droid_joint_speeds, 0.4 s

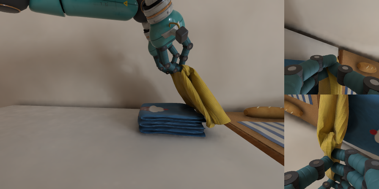R joints 141 39 -98 103 76 -100 -18, 560 -70 1015, 60 -44 -66, -6 80 -60, 0, tips 0 -6 143, 12 8 145, -12 6 145. L joints 120 43 -74 79 -101 53 -6, 684 -64 1013, 54 -47 -70, 7 -80 59, 0, tips 0 4 143, 12 -1 143, -12 -9 147. Torso joints 391. Base. Head 6 9. Camera 189 9 976, 98 10 -15, 10 -100 0

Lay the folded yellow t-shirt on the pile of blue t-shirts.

[-0.06, -0.25, -0.03, -0.15, -0.03, -0.05, 0.06, 1.00, 0.000, 0.000, 0.000, 0.000, 0.000, 0.000, 0.000, 0.000, 0.000, -0.16, 0.19, 0.02, 0.21, -0.08, -0.16, 0.05, 1.00, 0.000, 0.000, 0.000, 0.000, 0.000, 0.000, 0.000, 0.000, 0.000, 0.000, 0.000, 0.000, 0.000, 0.00, 0.00]
